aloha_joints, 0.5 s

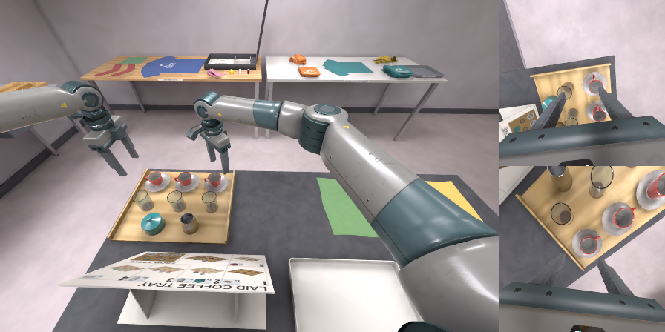R joints 85 -1 -91 64 -95 87 118, 680 89 144, 0 0 -100, 79 61 0, 82. L joints 101 55 -109 89 -83 80 -62, 650 417 197, 0 0 -100, 100 -8 0, 82. Torso joints 804. Base. Camera 148 -10 680, 69 -3 -72, -5 -100 0
[1.768, 0.962, -1.901, 1.553, -1.454, 1.393, -1.090, 0.64, 1.479, -0.021, -1.587, 1.117, -1.661, 1.517, 2.052, 0.64, 0.804, 0.000, 0.000, 0.000]

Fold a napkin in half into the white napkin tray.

[1.768, 0.962, -1.901, 1.552, -1.454, 1.392, -1.091, 0.64, 1.499, 0.043, -1.587, 1.190, -1.642, 1.523, 1.612, 0.64, 0.804, 0.000, 0.000, 0.000]
